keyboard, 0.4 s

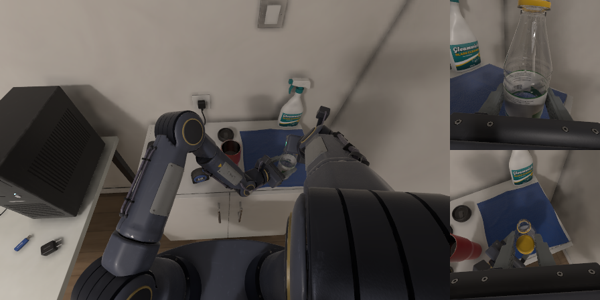R 234 489 374, 16 79 59, 97 0 -26, 31. L 246 654 418, 84 21 50, 51 0 -86, 61. Camera 746, 0 80 60, 100 0 0

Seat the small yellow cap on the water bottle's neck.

R> d2 f1 w11 x30 L> x10
